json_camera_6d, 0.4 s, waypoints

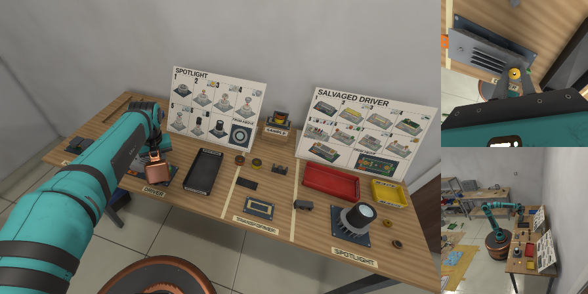R -229 60 761, -2 69 73, 94 -23 24, 25. Base. Camera 674, 2 -69 -73
{"arm": {"position": [-0.229, 0.060, 0.761], "rotation": [-0.330, -0.691, 0.643, 0.944, -0.227, 0.239], "gripper": 0.025}, "base": [0.000, 0.000, 0.000]}

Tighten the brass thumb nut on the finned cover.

{"arm": {"position": [-0.230, 0.060, 0.761], "rotation": [-0.177, -0.721, 0.670, 0.984, -0.111, 0.141], "gripper": 0.040}, "base": [0.000, 0.000, 0.000]}
